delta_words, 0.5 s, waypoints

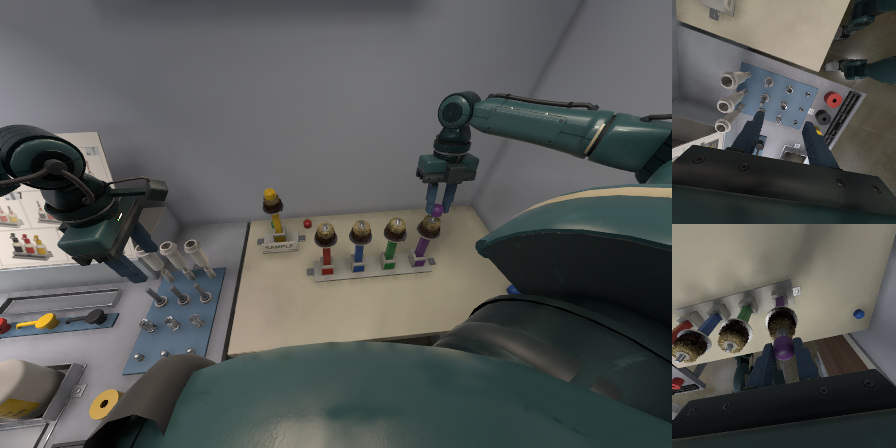R 237 396 420, 2 97 -25, 100 0 10, 27. L -339 363 248, 0 100 0, 20 0 -98, 54. Base. Head -31 47. Camera 622, 0 73 68, 100 0 0

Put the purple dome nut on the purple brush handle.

R down 5 tipaway 0 close 13 L right 0 B500500500
